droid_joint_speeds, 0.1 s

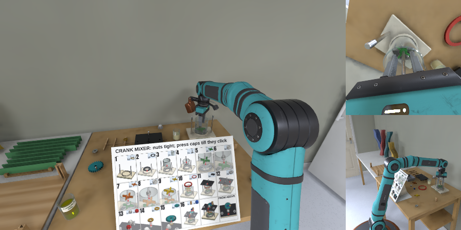R joints -10 15 89 0 76 -52, 789 132 890, -1 0 -100, -88 47 0, 34. Base. Camera -66 252 1393, 88 6 -47, 7 -100 -1

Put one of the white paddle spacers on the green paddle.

[-0.01, -0.03, -0.30, 0.00, 0.33, 0.01, 0.69, 0.000, 0.000, 0.00]
